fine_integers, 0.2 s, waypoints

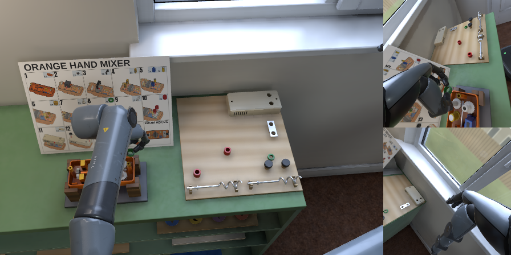R 421 -331 405, 0 0 -100, 100 0 0, 96, tips 17 -13 122, 29 106 123, 6 107 125, -18 107 121. L 582 323 149, -5 19 -98, -37 91 20, 6, tips 17 -31 107, 25 -62 108, 6 -45 64, -13 -42 57. Camera 104 381 1011, 48 -24 -84, -41 -91 4
42083,-33066,40468,-22251,-22146,-20,9600,1686,-1275,12192,2906,10599,12348,560,10702,12460,-1797,10681,12107,58160,32307,14888,5930,-30531,-3072,588,1680,-3139,10715,2536,-6229,10848,560,-4524,6371,-1350,-4223,5666

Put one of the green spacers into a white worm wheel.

42100,-33083,40477,-22250,-22143,-15,9600,1682,-1267,12195,2905,10593,12350,560,10697,12462,-1797,10676,12109,58645,34435,14803,5158,-30667,-3259,0,1824,-3635,10543,2536,-5720,10623,560,-4532,6372,-1330,-4150,5683
